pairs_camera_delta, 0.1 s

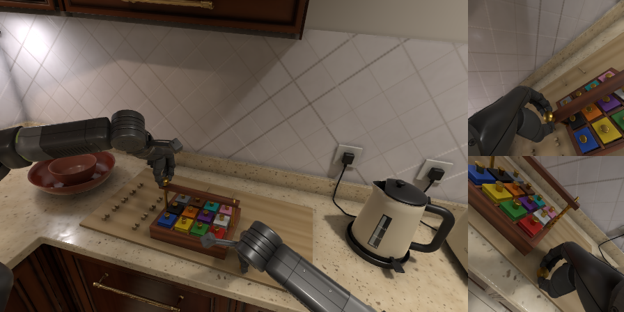R 28 288 641, -8 87 48, 11 -48 87, 16, tips 15 32 124, 24 63 125, 6 62 125, -10 40 61, -21 40 56. L -205 68 703, -8 87 50, -23 47 -85, 16, tips 15 -30 124, 24 -62 125, 6 -61 125, -10 -43 56, -22 -42 51. Base. Camera 588, 8 -87 -49

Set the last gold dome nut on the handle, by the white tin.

R: position x=+0 y=+0 z=+0 grip=-15 thumb thumb_x=+1 thumb_y=+14 thumb_z=-4 index index_x=-1 index_y=-8 index_z=-2 middle middle_x=+0 middle_y=-7 middle_z=-3 ring ring_x=+0 ring_y=+0 ring_z=-2 little little_x=+0 little_y=+0 little_z=-1 | L: position x=-1 y=+3 z=+1 rotation rx=-0.2 ry=-0.1 rz=+0.1 grip=-15 thumb thumb_x=+2 thumb_y=-16 thumb_z=-4 index index_x=-2 index_y=+10 index_z=-3 middle middle_x=+0 middle_y=+6 middle_z=-2 ring ring_x=+0 ring_y=+0 ring_z=+0 little little_x=+0 little_y=+0 little_z=+0 | base forward=+0 left=+0 turn_left=+0.0
